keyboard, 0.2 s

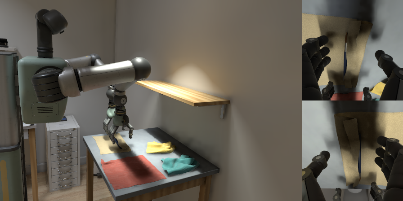R -138 500 1174, 6 100 7, -90 9 -42, 89, tips 0 -55 145, 23 52 147, 0 52 147, -23 53 147. L -196 500 1301, 10 100 1, 90 -9 43, 89, tips 0 54 145, 23 -52 147, 0 -53 147, -23 -52 147. Base. Camera 560, 2 22 98, 100 -7 0

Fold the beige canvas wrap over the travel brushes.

L> z2 thumb 0 2 0 index 0 -3 0 ring 0 -3 0
